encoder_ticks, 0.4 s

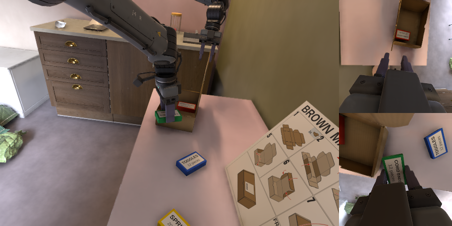R joints 3 48 -67 109 -26 -56 69, 206 -181 103, 12 6 -99, 46 -89 0, 50. L joints 5 46 -31 107 -71 -23 20, 309 183 213, -4 -47 -88, -100 4 3, 36. Torso joints 698. Base. Camera 281 -773 474, -10 85 -52, 98 17 10
2081,2590,1291,3283,1756,1414,2835,50,2100,2567,1695,3265,1238,1791,2271,36,698,0,0,2048

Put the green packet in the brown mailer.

2055,2381,1368,3201,1771,1251,2997,46,2100,2567,1696,3265,1238,1791,2271,36,698,0,0,2048
